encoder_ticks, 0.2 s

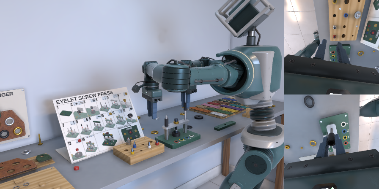R joints 83 9 -84 109 -95 97 25, 331 39 176, 0 -1 -100, -96 27 0, 19. L joints 115 80 -113 125 -85 88 -76, 347 331 196, 0 -2 -100, 86 -50 1, 29. Torso joints 431. Base. Camera -272 1241 540, 58 -78 -22, -81 -59 -3
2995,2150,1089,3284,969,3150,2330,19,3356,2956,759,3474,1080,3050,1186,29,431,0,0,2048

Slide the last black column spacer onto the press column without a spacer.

2988,2151,1082,3283,960,3144,2329,0,3356,2956,759,3474,1080,3050,1186,29,431,0,0,2048
